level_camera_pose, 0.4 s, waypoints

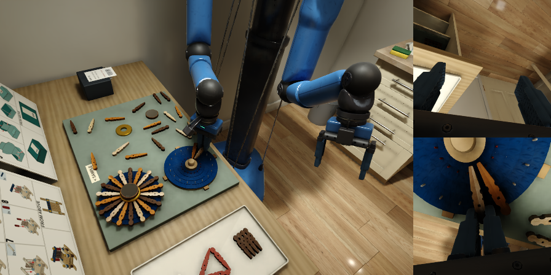R 41 647 591, 0 100 -1, -88 0 47, 11. L 381 492 399, 5 91 -40, 78 -29 -55, 94. Base. Camera 693, 6 72 70, 100 -8 0
R510662398500600499412500547011 L595623350505591460578471445094 B500500500

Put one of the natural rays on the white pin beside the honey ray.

R510662398500600499412500547026
